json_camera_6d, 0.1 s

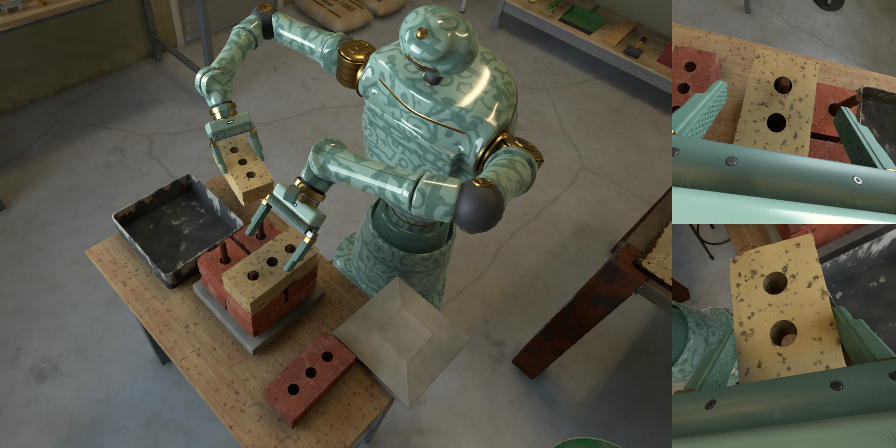R -244 -159 1226, 31 93 19, -85 36 -38, 92. L -132 48 946, -56 80 20, -71 -59 39, 107. Base. Camera 1762, 9 -62 -78
{"right": {"position": [-0.244, -0.159, 1.226], "rotation": [0.425, 0.044, -0.904, -0.850, 0.364, -0.382], "gripper": 0.092}, "left": {"position": [-0.132, 0.048, 0.946], "rotation": [-0.427, -0.081, -0.901, -0.708, -0.590, 0.389], "gripper": 0.107}, "base": [0.000, 0.000, 0.000]}

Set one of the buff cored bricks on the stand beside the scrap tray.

{"right": {"position": [-0.247, -0.140, 1.263], "rotation": [0.460, 0.028, -0.887, -0.816, 0.406, -0.411], "gripper": 0.082}, "left": {"position": [-0.131, 0.047, 0.946], "rotation": [-0.426, -0.081, -0.901, -0.708, -0.590, 0.388], "gripper": 0.107}, "base": [0.000, 0.000, 0.000]}
